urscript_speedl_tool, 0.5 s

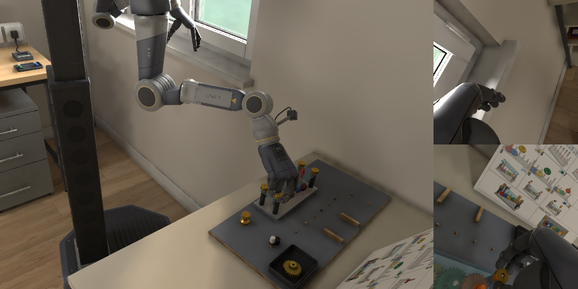R 207 583 724, 0 100 0, 55 0 -84, 14, tips 15 32 124, 24 60 125, 6 61 125, -10 43 56, -22 42 51. L -106 418 1398, -17 98 -1, -98 -17 -7, 96, tips 15 12 123, 21 -106 124, 4 -106 125, -13 -107 122, -28 -104 102. Base. Camera 671, 4 53 85, 100 -8 0

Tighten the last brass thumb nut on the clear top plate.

speedl(in_tool([0.001, 0.003, -0.002, 0.01, 0.00, -1.10]), a=5) # right
rq_move(197) # right
set_thumb([-0.006, -0.033, 0.008]) # right
set_index([0.003, 0.023, 0.005]) # right
set_middle([0.001, 0.023, 0.005]) # right
set_ring([0.000, 0.000, 0.000]) # right
set_little([0.000, 0.000, 0.000]) # right
speedl(in_tool([0.000, 0.000, 0.000, 0.00, 0.00, 0.00]), a=5) # left
rq_move(0) # left
set_thumb([0.000, 0.000, 0.000]) # left
set_index([0.000, 0.000, 0.000]) # left
set_middle([0.000, 0.000, 0.000]) # left
set_ring([0.000, 0.000, 0.000]) # left
set_little([0.000, 0.000, 0.000]) # left
set_base([0.000, 0.000, 0.000])
